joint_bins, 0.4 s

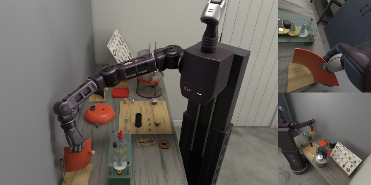R joints 72 40 -86 42 114 -73 -90, 563 -293 194, -2 -18 -98, 10 98 -18, 0, tips 13 36 104, 16 46 105, 3 44 104, -10 40 101, -24 42 92. Torso joints 801. Base. Camera 977 425 983, -64 -56 -52, -67 74 3

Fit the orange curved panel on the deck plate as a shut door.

128 128 128 128 128 128 128 1 127 128 128 128 127 128 128 128 128 128 129 128 128 128 128 128 128 128 128
